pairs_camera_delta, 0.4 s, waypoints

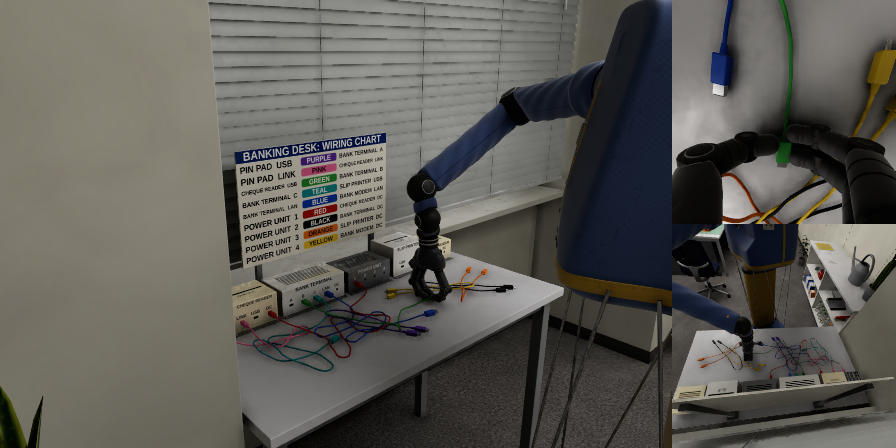R 300 236 1664, 9 95 28, -58 -18 79, 8, tips 0 -16 158, 15 11 158, -15 17 160. Camera 721, -2 -96 -29

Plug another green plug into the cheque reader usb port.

position x=-3 y=-96 z=+10 rotation rx=+0.1 ry=-5.0 rz=-1.6 grip=-8 thumb thumb_x=+0 thumb_y=+13 thumb_z=-8 index index_x=+0 index_y=-10 index_z=-5 middle middle_x=+0 middle_y=-12 middle_z=-6
